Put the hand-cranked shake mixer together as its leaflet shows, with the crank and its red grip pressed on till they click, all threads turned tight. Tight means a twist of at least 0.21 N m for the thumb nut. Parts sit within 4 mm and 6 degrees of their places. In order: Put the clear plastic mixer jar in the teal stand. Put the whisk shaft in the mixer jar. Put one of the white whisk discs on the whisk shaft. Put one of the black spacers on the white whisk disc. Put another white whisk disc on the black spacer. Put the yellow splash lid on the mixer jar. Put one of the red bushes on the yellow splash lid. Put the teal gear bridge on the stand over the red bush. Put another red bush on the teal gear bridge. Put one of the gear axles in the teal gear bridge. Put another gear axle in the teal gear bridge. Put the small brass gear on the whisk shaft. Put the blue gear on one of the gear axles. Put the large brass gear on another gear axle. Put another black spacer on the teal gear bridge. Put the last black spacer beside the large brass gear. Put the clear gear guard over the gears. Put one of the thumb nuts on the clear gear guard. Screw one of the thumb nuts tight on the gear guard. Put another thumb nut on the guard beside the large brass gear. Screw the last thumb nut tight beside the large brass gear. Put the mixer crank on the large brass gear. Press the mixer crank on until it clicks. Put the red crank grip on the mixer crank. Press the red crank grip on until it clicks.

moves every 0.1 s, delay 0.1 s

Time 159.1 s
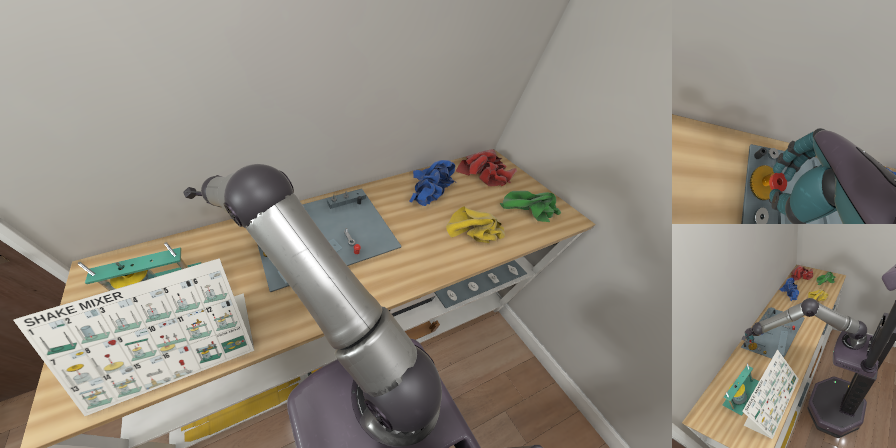C549 R413670407500600500500500600016t514531624i524563626m506562625r490542556l478542551e468572324

R435482465500479500500e489504492
R435482463500479500500e488506493
R435483462500479501500
R435483461500479501500
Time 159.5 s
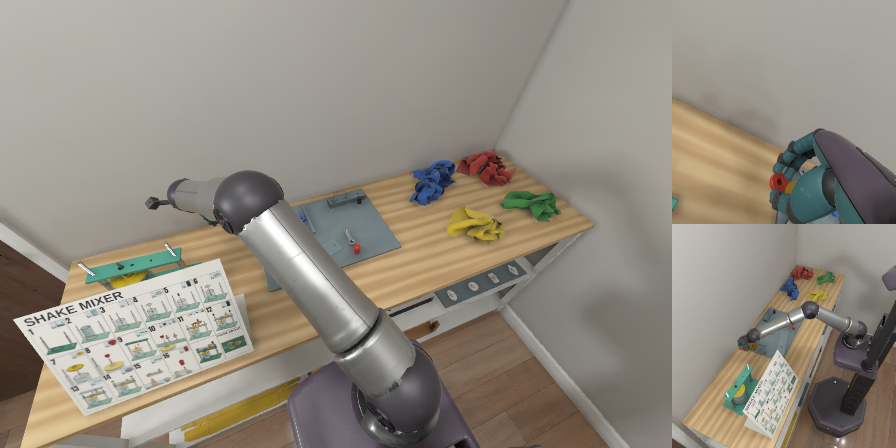C549 R392665396501600500477500597016t514531624i524563626m506562625r490542556l478542551e465573321

R436483460500479501500t502508498
R437482459500479501500
R439483457500479501500
R440483456500479501500
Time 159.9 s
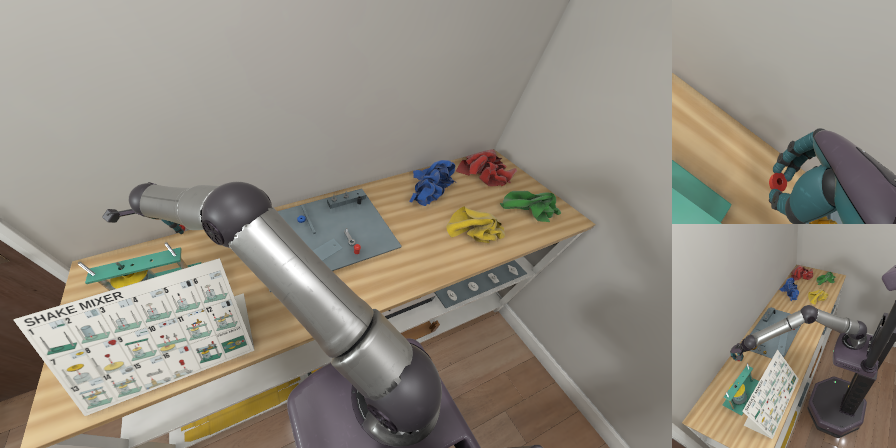C549 R372660383500600500456500590016t515531624i524563626m506562625r490542556l478542551e460577319

R442483453500479501500
R445483450500479500500
R449484449500480500500
R459486453500483501500
